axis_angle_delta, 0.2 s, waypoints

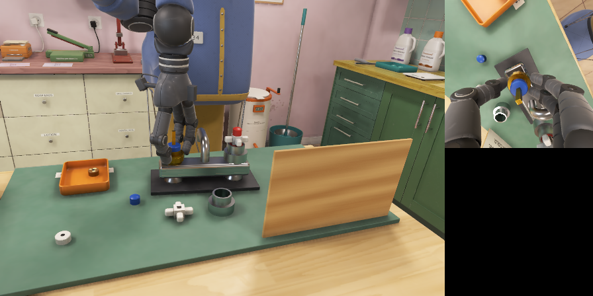R 701 -191 99, 0 0 -100, -83 56 0, 43, tips 0 -34 176, 15 32 178, -15 32 178. Base. Camera 1365 -271 410, -88 26 -41, 25 97 6

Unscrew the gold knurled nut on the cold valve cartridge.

position: -0.1 0.0 0.0; rotation: -0.07 0.07 -1.00 5.0; gripper: 3.5; thumb: 0.0 0.3 0.0; index: 0.0 -0.5 0.0; middle: 0.0 -0.5 0.0
base: 0.0 0.0 0.0
